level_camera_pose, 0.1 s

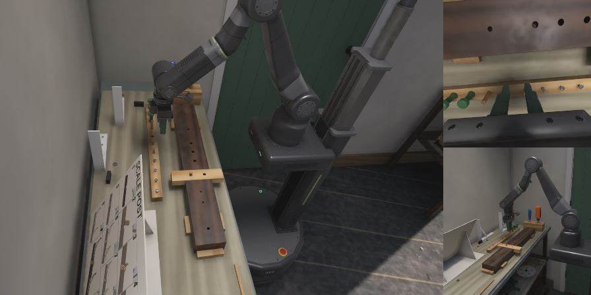R -90 765 857, 1 100 -1, 21 -1 -98, 26. Base. Camera 871, 12 69 71, 99 -17 0
R477691464501600499521499402026 B500500500

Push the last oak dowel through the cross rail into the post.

R469692475501600500521500402026
